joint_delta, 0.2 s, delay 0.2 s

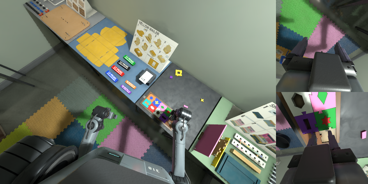R joints -16 4 -7 114 16 -98 -73, 335 -240 48, 0 0 -100, 90 -43 0, 40. L joints -41 -3 3 132 -6 -90 1, 200 250 59, 0 0 -100, 0 -100 0, 94. Torso joints 490. Base. Camera 210 15 835, 30 9 -95, 29 -96 0

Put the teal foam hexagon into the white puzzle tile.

R377445615585491537390500 L500501500500500500501500 B500500500
